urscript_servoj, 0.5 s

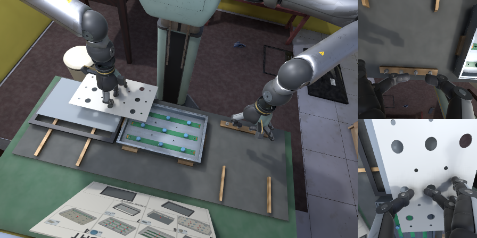R joints 103 38 -115 131 -70 -8 0, 402 -162 932, 8 0 -100, -100 0 -8, 19, tips 0 -16 145, 23 77 145, 0 21 147, -23 78 145. L joints 113 71 -124 125 -76 -1 -129, 398 362 943, -1 1 -100, -2 -100 -1, 28, tips 0 24 129, 23 -102 129, 0 -22 131, -23 -101 131. Torso joints 769. Base. Camera 791 114 1608, -48 -1 -88, -21 97 11
servoj([1.7969, 0.6626, -2.0116, 2.2777, -1.2269, -0.1363, -0.0068]) # right
rq_move(216) # right
set_thumb([0.000, -0.016, 0.145]) # right
set_index([0.023, 0.077, 0.145]) # right
set_middle([0.000, 0.021, 0.147]) # right
set_ring([-0.023, 0.078, 0.145]) # right
servoj([1.9692, 1.2385, -2.1598, 2.1818, -1.3324, -0.0173, -2.2597]) # left
rq_move(198) # left
set_thumb([0.000, 0.024, 0.129]) # left
set_index([0.023, -0.102, 0.129]) # left
set_middle([0.000, -0.022, 0.131]) # left
set_ring([-0.023, -0.101, 0.131]) # left
set_torso([0.769])
set_base([0.000, 0.000, 0.0000])

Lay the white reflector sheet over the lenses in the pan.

servoj([1.7509, 0.3044, -1.9271, 2.1450, -1.2319, -0.0793, 0.2361]) # right
rq_move(246) # right
set_thumb([0.000, 0.005, 0.134]) # right
set_middle([0.000, -0.011, 0.132]) # right
servoj([1.9915, 1.2339, -2.1915, 2.1830, -1.3180, -0.0168, -2.2587]) # left
rq_move(197) # left
set_ring([-0.023, -0.104, 0.128]) # left
set_torso([0.770])
